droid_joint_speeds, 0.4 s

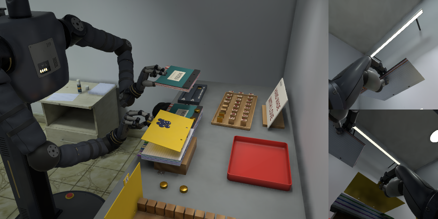R joints 33 6 -94 73 -100 -98 112, 483 61 911, 99 3 14, -14 0 99, 0, tips 16 45 122, 24 54 125, 7 54 125, -10 43 56, -22 42 51. L joints 34 63 -89 115 -96 -99 125, 463 281 1008, 99 9 14, 14 0 -99, 8, tips 14 -31 124, 24 -54 125, 6 -54 125, -10 -43 56, -22 -42 51. Torso joints 684. Base. Camera 846 -816 1433, -29 84 -45, 95 32 -2

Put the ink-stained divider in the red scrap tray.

[0.01, 0.06, 0.02, 0.15, 0.05, 0.06, -0.09, 1.00, 0.000, 0.000, 0.000, 0.000, 0.000, 0.000, 0.000, 0.000, 0.000, 0.000, 0.000, 0.000, 0.000, 0.000, 0.000, 0.00, 0.00, 0.00, 0.00, 0.00, 0.00, 0.00, 1.00, 0.000, 0.000, 0.000, 0.000, 0.000, 0.000, 0.000, 0.000, 0.000, 0.000, 0.000, 0.000, 0.000, 0.000, 0.000, 0.000, 0.000, 0.000, 0.000]
